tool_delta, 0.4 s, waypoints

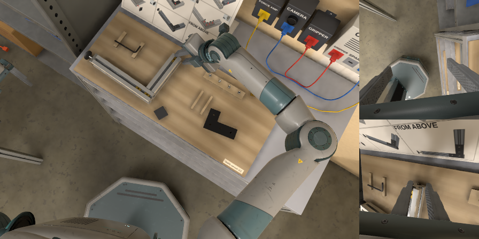R 21 970 465, -44 85 31, 69 53 -49, 30. L -479 827 257, 0 100 0, 56 0 83, 128. Base. Camera 1867, 1 97 24, 100 -1 0

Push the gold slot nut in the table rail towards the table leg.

R451500499 L501500500500500500500 B500500500
